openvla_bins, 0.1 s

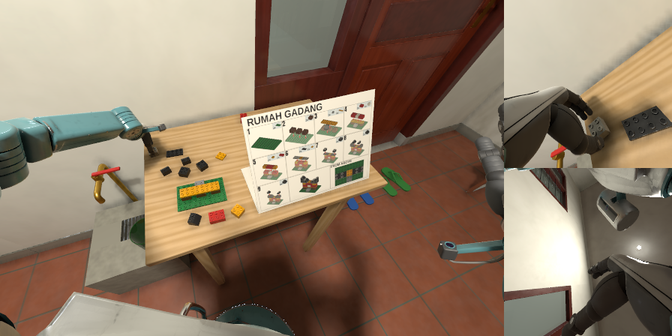R 288 -43 232, -6 -96 28, -61 -18 -77, 96, tips 15 -12 123, 21 106 124, 4 106 125. L -389 -80 763, 0 62 78, 49 68 -54, 45, tips 15 -17 124, 21 -77 126, 4 -77 126. Base. Head 10 52. Camera 585, 0 -62 -78

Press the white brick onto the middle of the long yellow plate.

128 128 128 128 128 128 255 128 128 128 128 128 128 128 128 128 128 130 131 128 128 128 94 129 122 127 128 132 127 128 130 127 128 128 128 128 128
